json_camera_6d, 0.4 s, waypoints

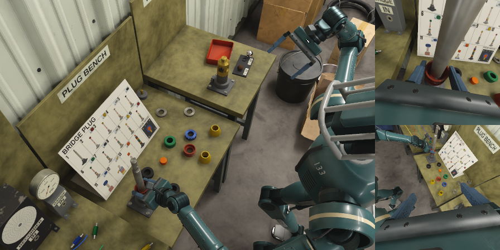R 328 -214 1145, -68 61 40, -64 -77 8, 110. L -179 237 1269, -71 -13 70, 58 -66 47, 55. Base. Camera 1299, -1 -58 -81
{"right": {"position": [0.328, -0.214, 1.145], "rotation": [-0.350, 0.201, -0.915, -0.639, -0.766, 0.076], "gripper": 0.110}, "left": {"position": [-0.179, 0.237, 1.269], "rotation": [-0.399, -0.741, -0.540, 0.584, -0.659, 0.474], "gripper": 0.055}, "base": [0.000, 0.000, 0.000]}

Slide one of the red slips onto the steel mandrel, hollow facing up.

{"right": {"position": [0.328, -0.214, 1.145], "rotation": [-0.350, 0.201, -0.915, -0.639, -0.766, 0.076], "gripper": 0.110}, "left": {"position": [-0.177, 0.255, 1.295], "rotation": [-0.396, -0.739, -0.545, 0.590, -0.659, 0.466], "gripper": 0.049}, "base": [0.000, 0.000, 0.000]}
